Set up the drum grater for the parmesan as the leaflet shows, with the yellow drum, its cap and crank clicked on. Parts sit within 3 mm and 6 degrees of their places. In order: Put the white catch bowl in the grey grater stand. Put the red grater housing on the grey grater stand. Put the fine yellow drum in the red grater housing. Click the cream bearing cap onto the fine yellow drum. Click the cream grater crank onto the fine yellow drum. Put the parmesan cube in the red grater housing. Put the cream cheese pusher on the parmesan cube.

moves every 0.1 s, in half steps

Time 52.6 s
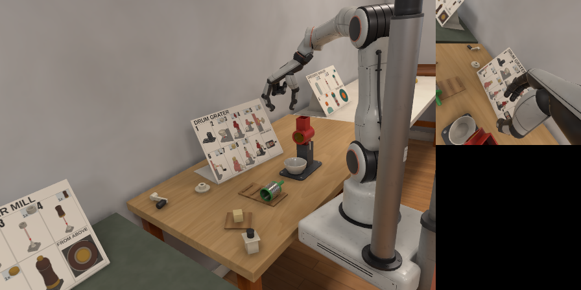C522 R554592566501600500405501530060t521526677i533607678m509607678r486557594l469556584e596515460

R404518460499482502500
R405524461498484504500
R408530460500484504500
R410534461501486503500
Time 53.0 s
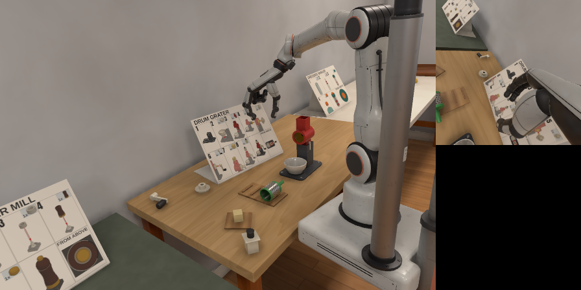C522 R536596559501600499402501519060t521526677i533607678m509607678r486557594l469556584e594515460

R407536462501486503500
R409540463501486503500
R412542462501488503500
R411546464500490504500
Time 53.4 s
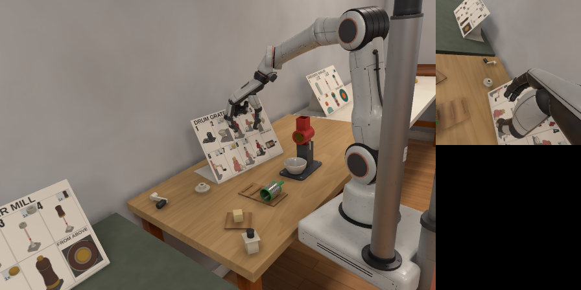C522 R516605551502600500400502508060t521526677i533607678m509607678r486557594l469556584e590516463

R412548465500488504500
R416548466501490503500
R413548467501490503500
R412550469501490503500
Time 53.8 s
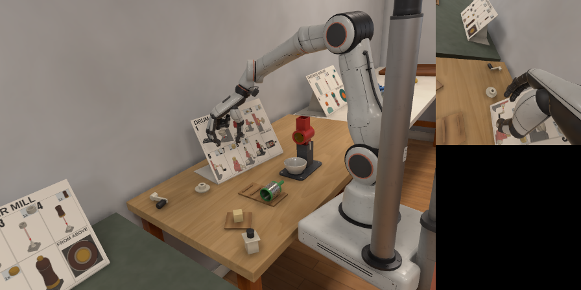C522 R494616543502600500400502499060t521526677i533607678m509607678r486557594l469556584e583518469

R413552472500490504500
R415554473500490504500
R415556473501492503500
R424556477501494503500
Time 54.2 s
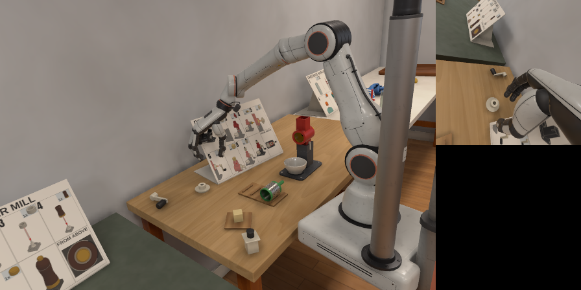C522 R478626538502600499400502492060t521526677i533607678m509607678r486557594l469556584e572523476

R433558480500494504500
R459552487502496505500
R483544493
R498524499
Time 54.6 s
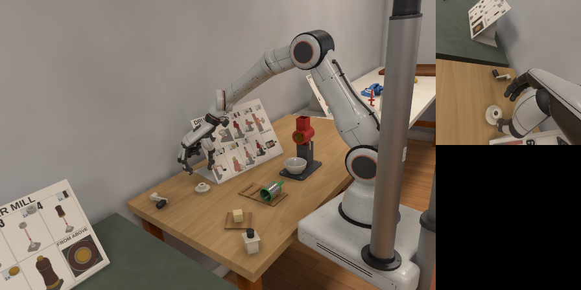C522 R465639535501600500401501488060t521526677i533607678m509607678r486557594l469556584e564527481

R502508501
hold
R503500499500500500500
hold
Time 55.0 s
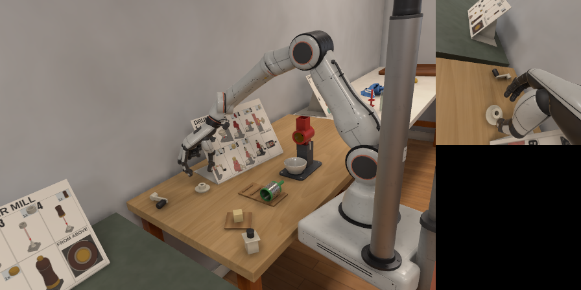C522 R465640535500600500401500489060t521526677i533607678m509607678r486557594l469555584e563528481

hold
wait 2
R504498500
R506498501
hold
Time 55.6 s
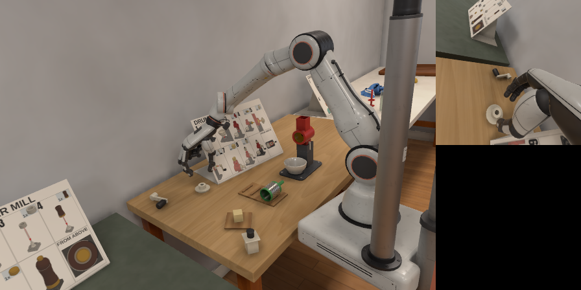C522 R465640535501600500401501488060t521526677i533607678m509607678r486557594l469555584e563528481

hold
hold
R502522501t500506500i500495500m500495500
R502546501
R502556501i500495500m500495500
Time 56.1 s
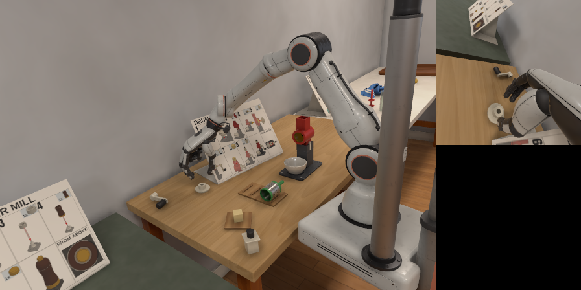C522 R465644535501600500401501488054t521529677i533604678m509604678r486557594l469555584e562529483

R502550501t500504500i500495500m500495500
R503544499t500504500i501495500m500495500
R501538498t500504500i501495500m500495500
R501522498t500504500i500495500m500495500
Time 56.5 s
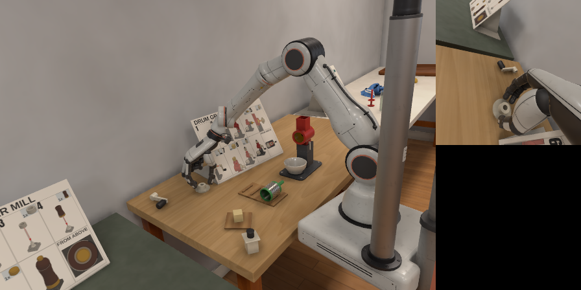C522 R465656535501600500401501488041t522535677i534597678m509597678r486557594l469555584e558532486

Rt500504500i500495500m500495500
Rt500505500i500495500m500495500
Rt500505500i500495500m500495500
Rt500505500i500495500m500495500
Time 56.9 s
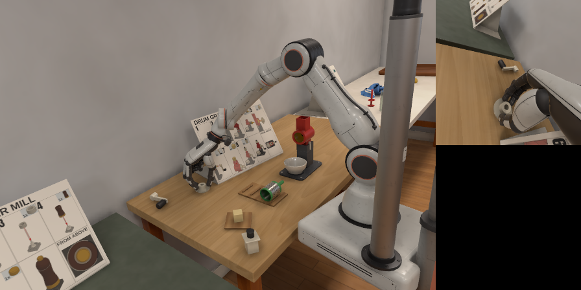C522 R465657535501600500401501488030t522540677i534591678m509591678r486557594l469555584e558533486

Rt500505500i500495500m500495500
Rt499500500i500494500m500499500
Rt500511497i499495498m500495498l501500500
Rt502529490i497488495m500487494r500501497l501501497
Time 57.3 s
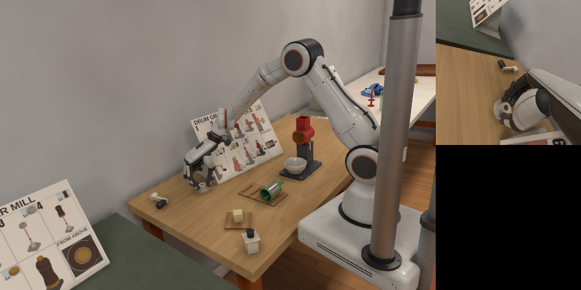C522 R465657535500600500401500488026t521541677i534587679m509588678r486557594l469555584e558533486

Rt505543483i496482493m499481491r500500496l501501496
Rt504534488i497484495m499484493r500500496
Rt503533488i498483494m499483493r500500496l501501496
R503492499t502533487i498481493m500483492r500500496
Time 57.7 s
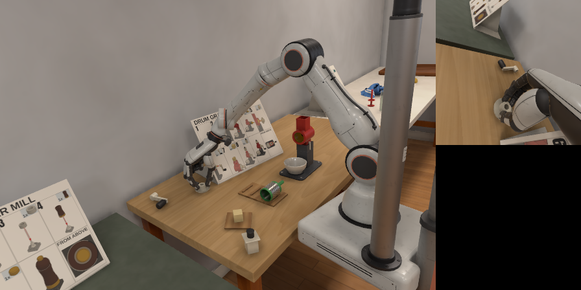C522 R465657535501600500401500488021t523545676i533588678m508587678r486557589l470557580e558533486

R504470500t502535487r500501496l501501497
R507446499497500501500t502536486m499482492r500501496l500501497
R518428500492504498500t503539484i496480493m499481491r500501496l500501497
R532418499484508496500t503541483m499480491r500501496l500501497
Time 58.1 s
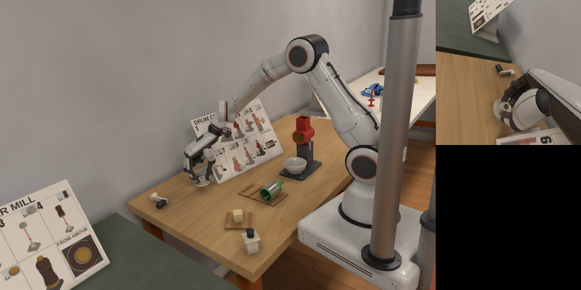C522 R466649535500600498401500489021t523545676i535587678m509587678r486558584l470558576e562529483

R546412499477510497500t504545480i495477491m499478489r500501497l500501497
R557412499471512496500r499501497
R564414503467514494500r499502498
R569416507467514494500t503544480i496476491l500500499
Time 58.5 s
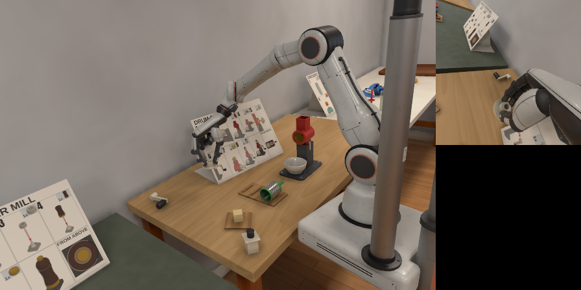C522 R478628534502598478400501499020t523546676i534587678m509587677r486559580l469559573e571525481

R573418512467514494500
R576418515464516495500
R576426520463516496500
R579430526465516497500
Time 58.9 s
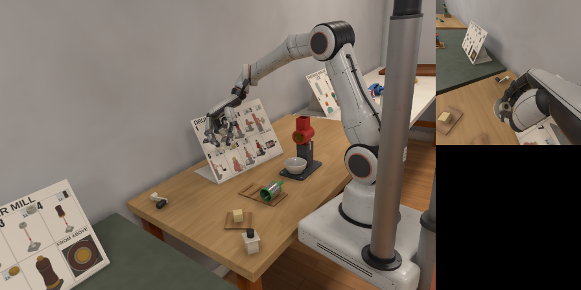C522 R491613535500591458400504509020t523546676i534587678m509587677r486560580l469559572e578523481

R583434531465518497500
R584440534465518497500
R585446536464518499500
R588450540466518500500
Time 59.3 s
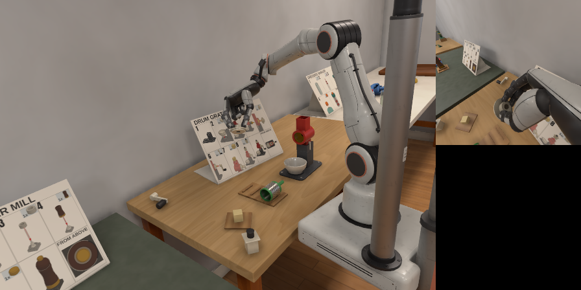C522 R508598541492578438403507522020t523546676i534587678m509587677r486560580l469559572e584523485

R588458543468516501500
R593462547467518503500
R593470552467518503500
R593476554469518504500
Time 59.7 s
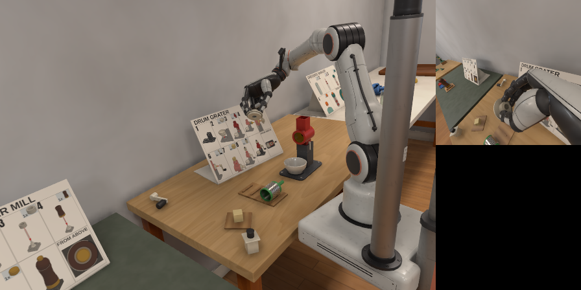C522 R529588551478559422407512535020t523546676i534587678m509587677r486560580l469559572e591526493

R599484557468520505500
R599492557469520506500
R596500558471518507500
R592506556474516506500t502544481r500501499
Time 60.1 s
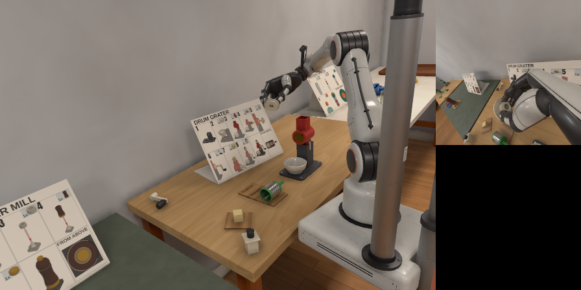C522 R549584564463540416413516546020t523546676i534587678m509587677r486560580l469559572e600533504

R596516558474518506500
R594524557476518507500
R589534554477516508500
R588542552480516508500
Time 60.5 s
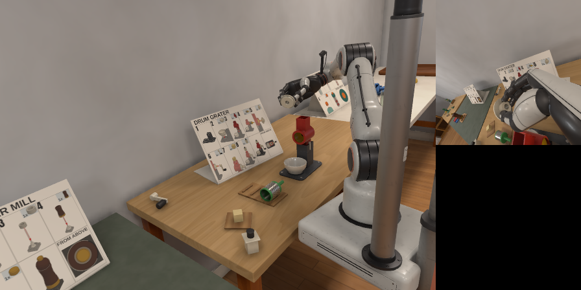C522 R569588577449522417419521555020t523546676i534587678m509587677r486561579l469559572e610545515

R585550545483516507500
R584558543483514507500
R578566537485512508500
R573576532487512507500
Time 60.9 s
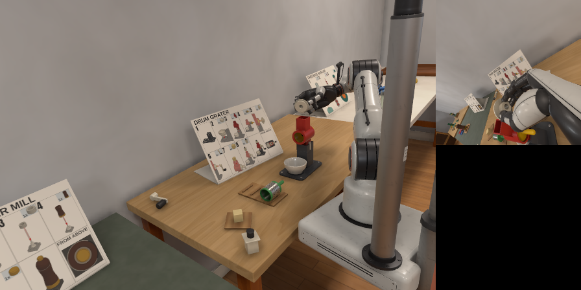C522 R586600587440510421424524560020t523546676i534587678m509587677r486561579l469559572e621561523

R569584523490512506500
R564588516490510506500
R554588506491508504500
R541584495494506503500
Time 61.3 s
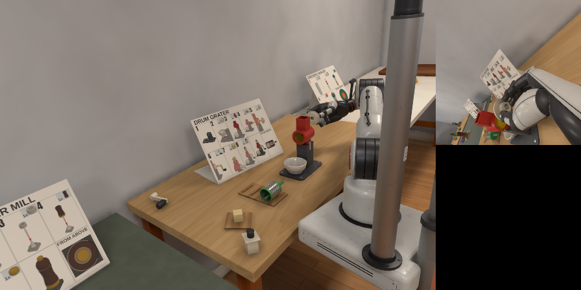C522 R600618592434501425428526564020t523546676i534587678m509587677r486561579l469559572e630579528

R511556479496504503500
R489528469
R487506477
R496500491
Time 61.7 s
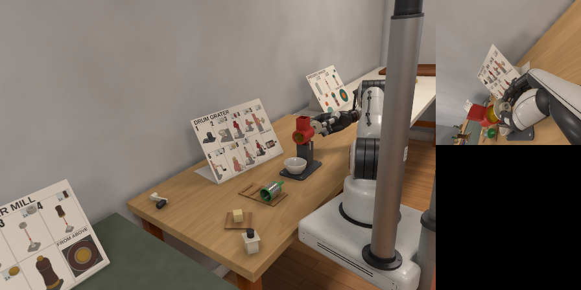C522 R600625588432498426428526565020t522546676i534587678m509587677r486561579l469559572e631578527

hold
hold
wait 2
R497498496
Rt501543481
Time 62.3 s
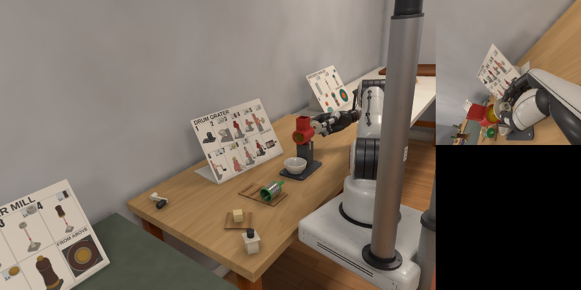C522 R600626587433499426428526565020t522546676i534587678m509587677r486561579l469559572e631577527

hold
hold
R492498494501504498500
R488498489501506498500
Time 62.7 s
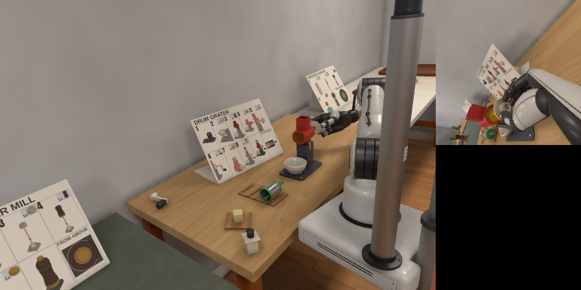C522 R599626587431500427430526566020t521546676i534587678m509587678r486561579l469559572e631576527

R488496484
R489498483
R488498484
R487496486
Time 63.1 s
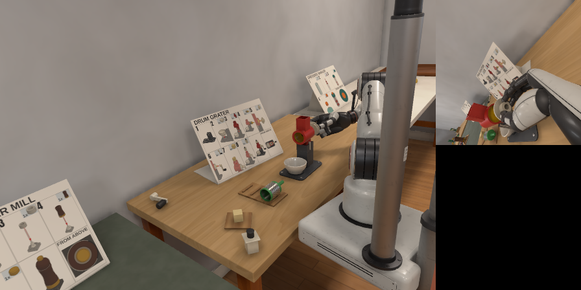C522 R597626584431500428430526567020t521546676i534587678m509587678r486561579l469559572e630571525

R491496491
hold
hold
R488498484
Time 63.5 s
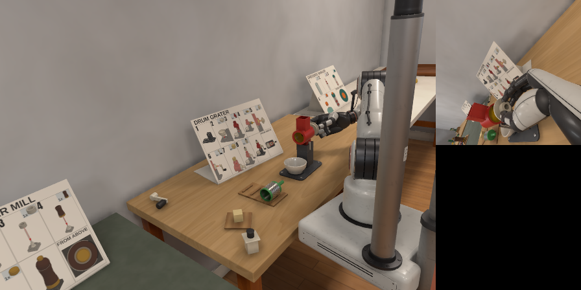C522 R595626583431500428430526567020t521546676i534587678m509587678r486561579l469559572e629569525

R476498469
R472498467
R477498472
R484498480
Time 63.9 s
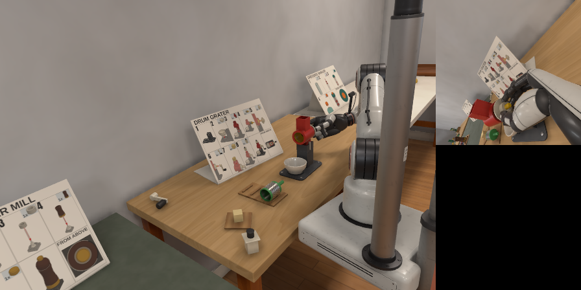C522 R590625577431500428430526567020t521546676i534587678m509587678r486561579l469559572e627563522

R486498484
R488500484
R486502484
R489502487
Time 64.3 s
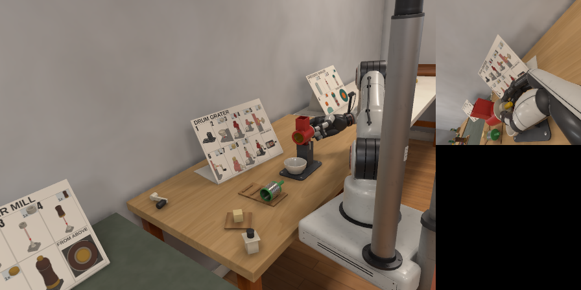C522 R589625575430500428431526567020t521545676i534587678m509587677r486561579l469559572e626560521

hold
hold
R496504495
R502502501t503544481i495476490
R506500506
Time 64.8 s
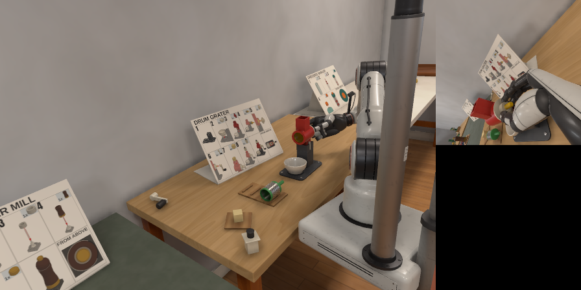C522 R589625575431500428430526567020t521545676i534587678m509587677r486561579l469559572e626560521

R508498506
R506498506
R505496503
R504496502502502501500
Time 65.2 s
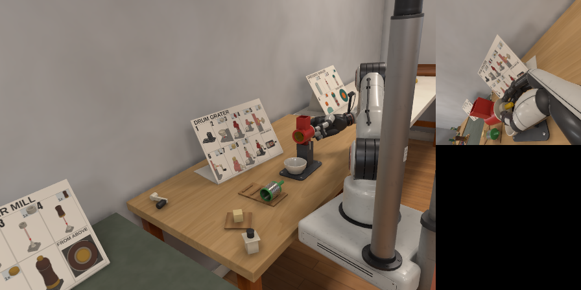C522 R589625576431500428430526566020t521545676i534587678m508587678r486561579l469559572e626561522

hold
hold
R501496498t503534487i497481493m499483492
R498496495t501512497i499494498m500494498
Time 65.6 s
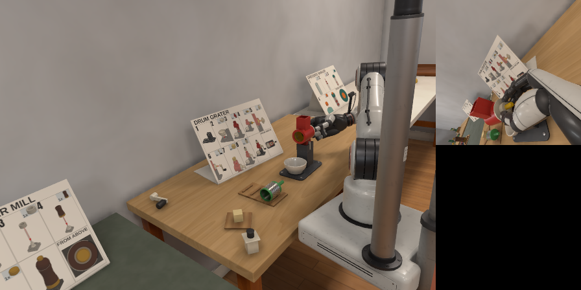C522 R589625576431500428430526567020t521545676i534587678m508587678r486561579l469559572e627561521

R497496496t500499500i500501500m500501500
Rt500499500i500501500
Rt500499500i500502500m500502500
Rt500499500i500502500m500502500
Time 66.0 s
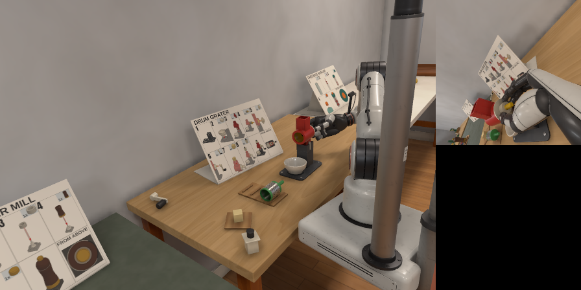C522 R589625576430500428431526567026t521542676i534589678m508590678r486561579l469559572e626561521

Rt500495500i500506500m500505500r500499502l500499502
Rt500494500m501506500r500496504
Rt501496500m501504500r500497509l501497507
R503498499i500502500r500499506l501498504
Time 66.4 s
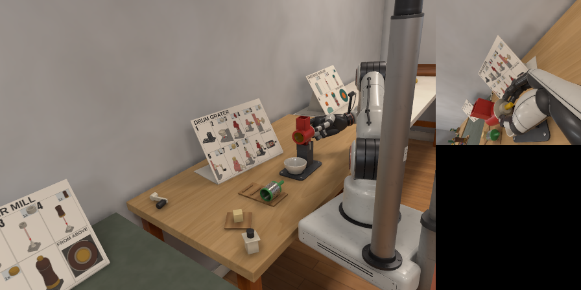C522 R589625576430500428431526567037t521537676i534595678m509595678r486557586l469557577e626561521

R516498513t501497500i500504500m500504500r500500504l501498508
R527496530r500500503
R530486541503498499500l501499506
R517470541505494498500r500500503
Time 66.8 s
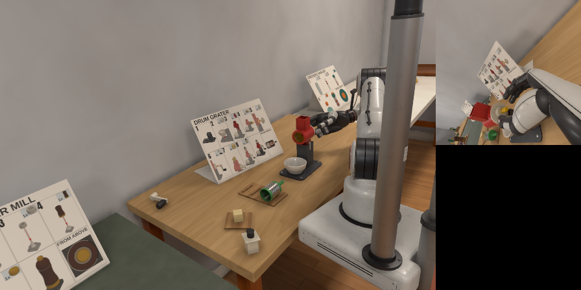C522 R594624582431501428430525567043t521534676i534598678m509599678r486557590l469555583e628567524

R481444524514486496500r500500503
R445422505519480494500r500500503
R425414492522478493500
R421420487523478494500r500500502
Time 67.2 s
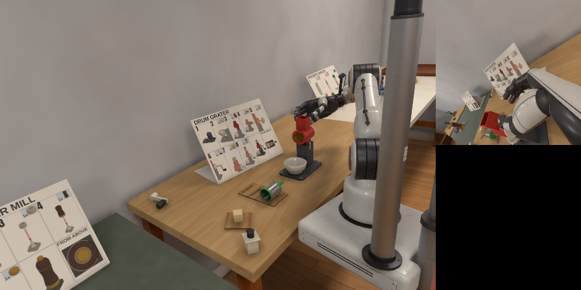C522 R586610585441513420423521560044t522534676i534599678m509599678r486557593l470555585e621562524

R416422483525476495500r500500501
R414428479525476495500
R411436475524476497500
R410442470523476499500
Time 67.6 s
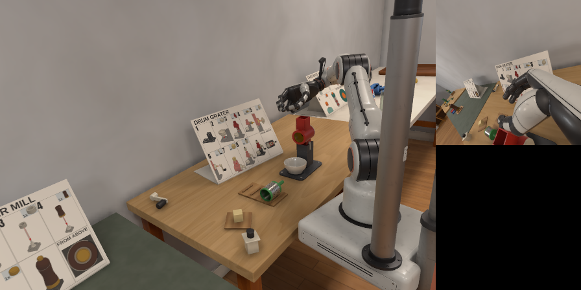C522 R566595580459533415412512547044t522534676i534599678m509599678r486557594l470555585e609553521

R405446465525476500500
R404452463525476500500
R404460463525476500500
R402466459525476500500
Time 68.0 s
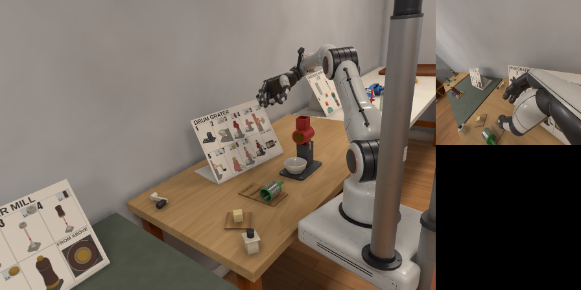C522 R546586572476549416405506531044t522534676i534599678m509599678r486557594l470555585e597545516

R402470454524476502500
R403476453525476504500
R405484454525476504500
R403490453525476504500
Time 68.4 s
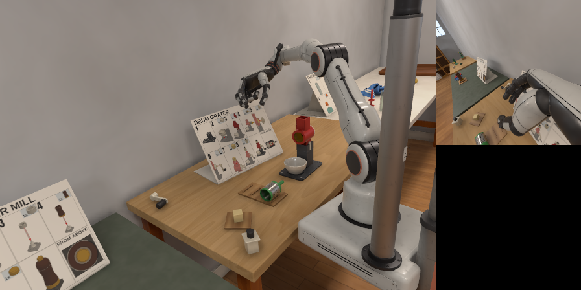C522 R525583563491564424401500512044t522534676i534599678m509599678r486557594l470555585e586541511

R403494453525476504500
R404498451524476506500
R404504451523476508500
R406508450525476509500
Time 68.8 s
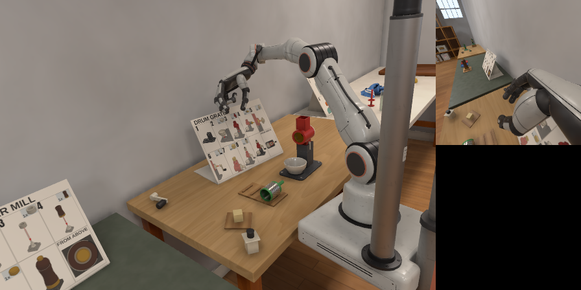C522 R504584553502577436400496491044t522534676i534599678m509599678r486557594l470555585e575539506

R405514449525476509500
R406518450525476509500
R407524453522476510500
R408528451523476512500
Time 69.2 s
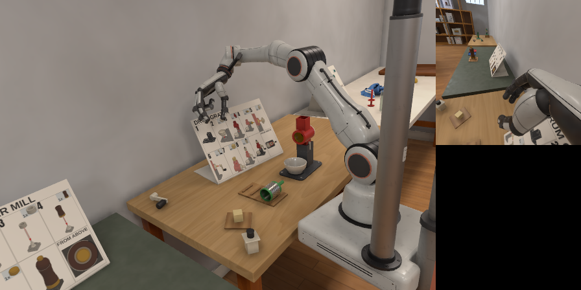C522 R483590544509587452405494471044t522534676i534599678m509599678r486557594l470555585e565540502

R414534454523476512500
R415534455521476511500
R414540457521476511500
R417544460522476514500
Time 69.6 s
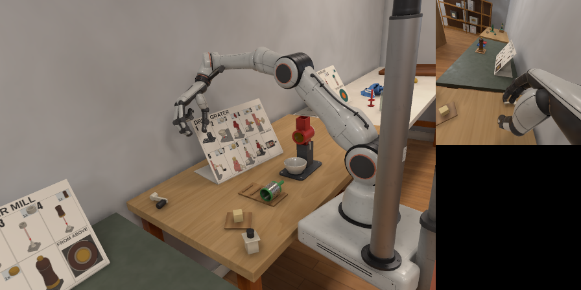C522 R464598535511594469413494452044t522534676i534599678m509599678r486557594l470555585e554544499

R417550460521474516500
R420554464521474516500
R423558466521476516500
R427558468519476515500
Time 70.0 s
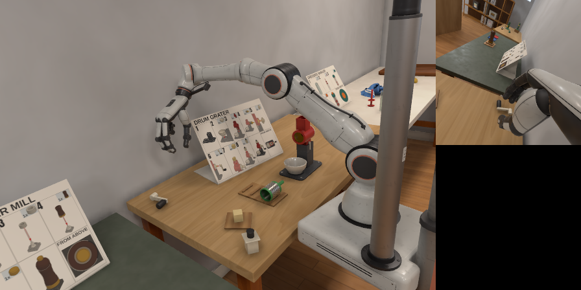C522 R446611528506599485425494434044t522534676i534599678m509599678r486557594l470555585e544550496

R426562469518474517500
R427566475520474518500
R431570477520476518500
R436572479518476517500
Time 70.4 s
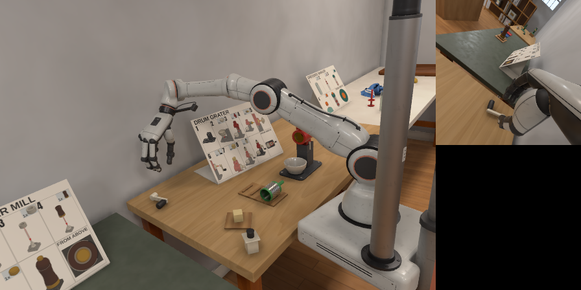C522 R429626522497600500440498420044t522534676i534599678m509599678r486557594l470555585e534561494

R444574486516478517500
R453574491512480516500
R472564497509488509500
R488550501504496505500
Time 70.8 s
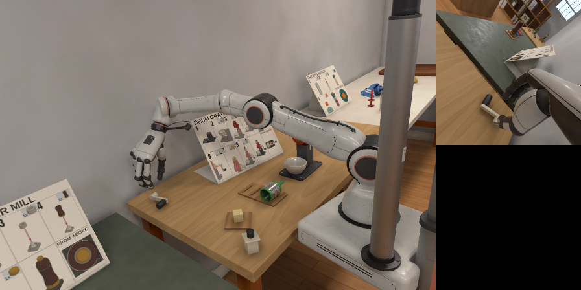C522 R420641521489599507451501413044t522534676i534599678m509599678r486557594l470555585e527572493

R499524502
R502506501501500503500
hold
R504498500
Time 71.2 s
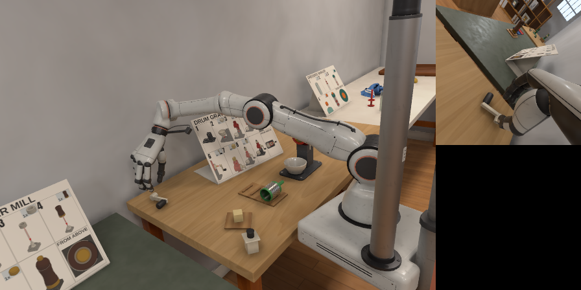C522 R419643521488599507451500413044t522534676i534599678m509599678r486557594l470555585e527572493

hold
hold
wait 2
R504498500
R506498501
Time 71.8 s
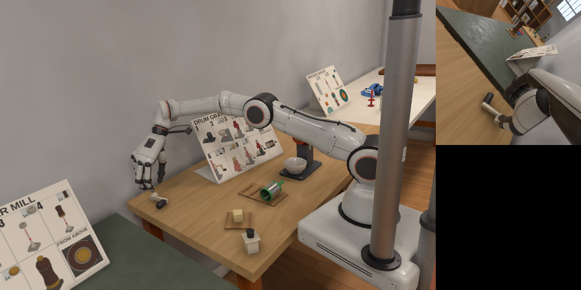C522 R420643521488599507451500413044t522534676i534599678m509599678r486557594l470555585e527571493

hold
hold
hold
R501518498t500504500i500495500m500495500
R500536500
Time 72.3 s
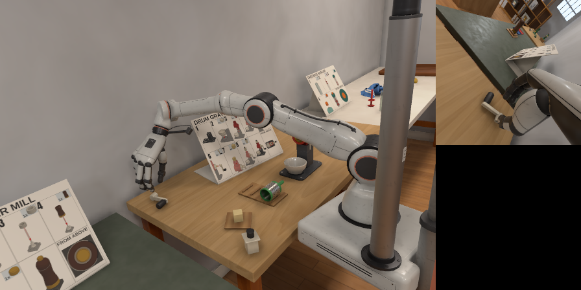C522 R420644521488599508451500413042t522535676i534598678m509598678r486557594l470555585e527571493

R500544500t500504500i500495500m500495500
R500540500t500504500i500495500m500495500
R500536500i500495500m500495500
R500532500t500503500i500495500m500495500
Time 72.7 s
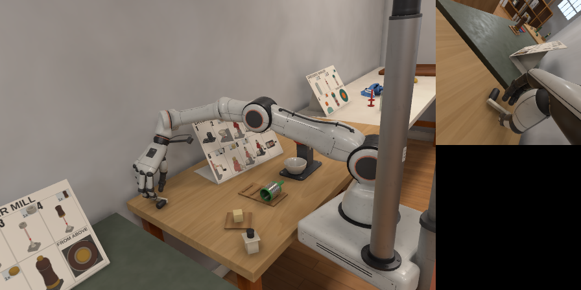C522 R419654521488599507451500413030t522540676i534591678m509591678r486557594l470555585e526575493

R500526500t499504500i500495500m500495500
R502522501i500495500m500495500
R502510501t500504500i500495500m500495500
Rt500504500i500494500m500495500
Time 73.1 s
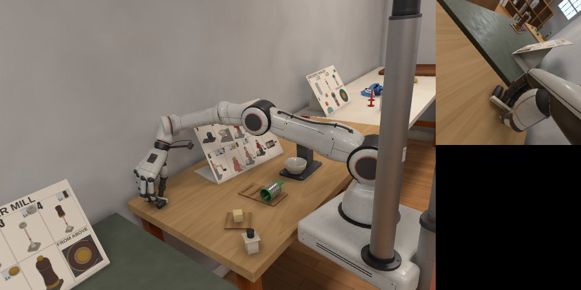C522 R419659521488599507451500413019t521544676i534584678m509585678r486557594l470555585e525578494

Rt500504500i500494500m500495500
Rt500504500i500494500m500494500
Rt500504500i500494500m500494500
Rt500504500i500494500m500494500
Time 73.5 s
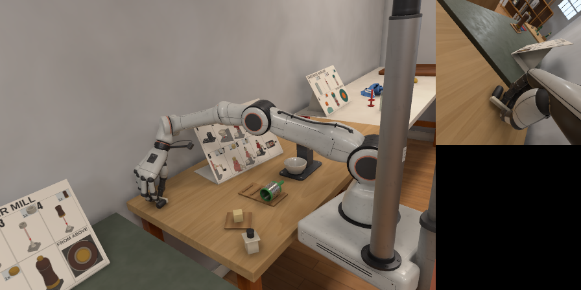C522 R419659521488599507451500413009t521548677i534578678m509579678r486557594l470555585e525578494

Rt500507498i499495498m500496498
Rt503526491i496488495m499489494r500501497l500501497
Rt505542481i494481491m498482489r500500496l501501496
Rt506546477i494478489m498479487r500500496
